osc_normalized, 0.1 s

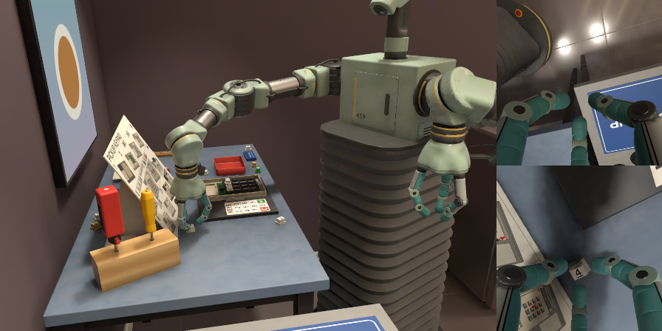R 642 -154 891, -4 -12 -99, -16 98 -11, 31, tips 0 -23 146, 20 12 146, -21 12 146. L 343 384 1048, 0 0 -100, 17 99 0, 25, tips 0 20 147, 18 -10 147, -18 -10 147. Base. Camera 1069 822 1446, -50 -79 -35, -83 55 -4

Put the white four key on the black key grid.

[0.000, -0.001, -0.006, 0.000, 0.000, 0.000, 0.56, 0.000, 0.000, 0.000, 0.000, 0.000, 0.000, 0.000, 0.000, 0.000, 0.000, 0.000, 0.000, 0.000, 0.000, 0.000, 0.65, 0.000, 0.000, 0.000, 0.000, 0.000, 0.000, 0.000, 0.000, 0.000, 0.000, 0.000, 0.000]
